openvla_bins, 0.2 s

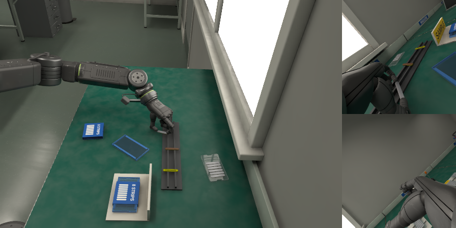R -435 220 183, 70 -31 64, 71 39 -58, 81, tips 13 -10 103, 18 89 104, 3 90 105, -11 90 102, -24 88 86. L -30 66 929, 9 93 36, -80 -15 58, 25, tips 14 -13 91, 13 -65 91, 5 -36 58, -8 -34 52, -17 -34 47. Base. Camera 630, 5 -79 -61

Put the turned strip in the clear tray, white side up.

128 128 128 128 128 128 255 128 128 128 128 128 128 128 128 128 128 128 128 128 128 128 141 125 114 129 111 124 68 128 128 128 128 128 128 128 128 128 128 128 128 128 128 128 128 128 128
